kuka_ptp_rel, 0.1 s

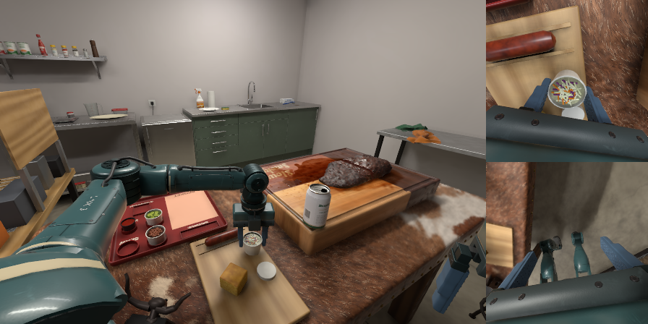R joints 104 35 -82 109 -73 101 -102, 390 -107 230, 0 0 -100, 0 -100 0, 110. L joints 87 57 -94 97 88 -84 80, 475 304 50, 0 0 -100, 65 -76 0, 56. Torso joints 353. Base. Camera 103 56 493, 73 56 -39, 61 -80 0

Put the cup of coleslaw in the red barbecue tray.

L: PTP_REL {A1 1.62, A2 1.23, A3 1.13, A4 0.91, A5 1.20, A6 -2.39, A7 0.60}
L: GRIP(49.6)
